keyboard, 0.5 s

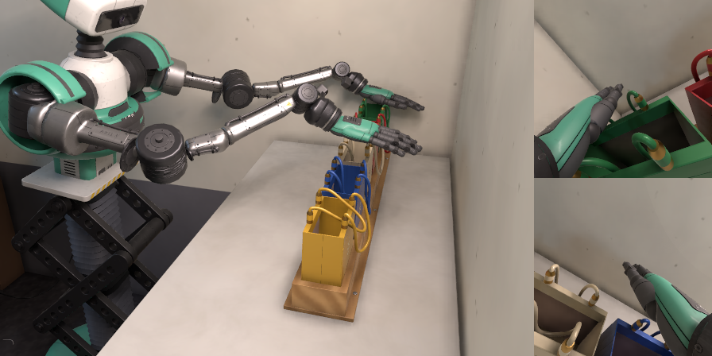R 241 458 1067, 34 94 2, 91 -32 -28, 29, tips 55 104 74, 27 144 96, 4 153 102, -18 145 97, -40 123 85. L 378 512 1506, 29 94 -17, -93 32 17, 30, tips 55 -104 74, 27 -143 97, 4 -154 102, -17 -145 97, -40 -123 85. Base. Camera 641, 0 42 91, 100 1 0

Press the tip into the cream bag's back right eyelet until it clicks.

R> d13 f32 w75 q10 L> r54
